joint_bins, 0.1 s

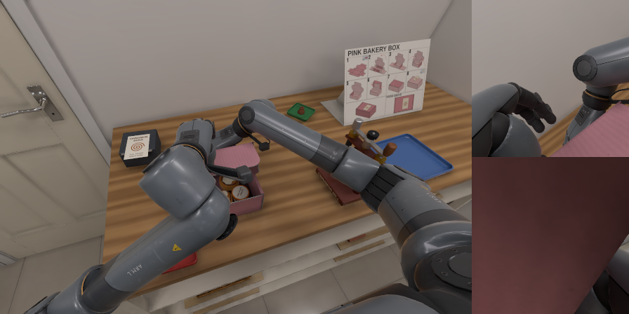R joints 39 43 -37 91 85 -63 -55, 611 -110 924, 17 9 -98, 7 99 10, 93, tips 17 -8 123, 29 102 125, 6 102 125, -17 102 121. L joints 31 15 -55 130 -15 -93 57, 476 -64 1112, 39 -18 -90, -90 14 -42, 62, tips 17 -7 123, 27 -86 125, 6 -86 124, -16 -87 121. Torso joints 713. Base. Head -17 47. Camera 126 -23 1467, 65 -19 -73, -29 -96 0

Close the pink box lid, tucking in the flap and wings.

127 129 128 130 128 128 129 249 128 128 128 128 128 128 128 128 128 128 128 128 124 134 122 128 120 135 135 167 128 128 128 128 128 128 128 128 128 128 128 128 128 128 128 128 128 128
